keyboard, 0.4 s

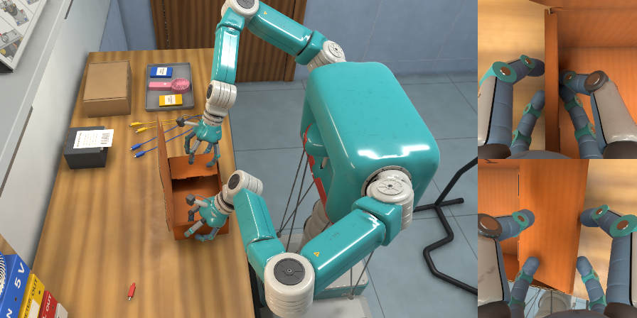R -94 872 773, -32 90 -29, 48 42 77, 61, tips 0 -37 123, 38 0 123, 0 37 123, -38 0 123. L -96 921 552, -63 77 -11, -65 -45 61, 20, tips 0 10 124, 25 0 123, 0 -23 123, -9 0 124. Base. Camera 958, 2 75 66, 100 -3 0

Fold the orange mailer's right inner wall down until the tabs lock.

R> x3 middle 0 1 -1 L> f4 x20 thumb 0 -8 -5 index -12 0 -5 middle 0 12 -5 ring 12 0 -8
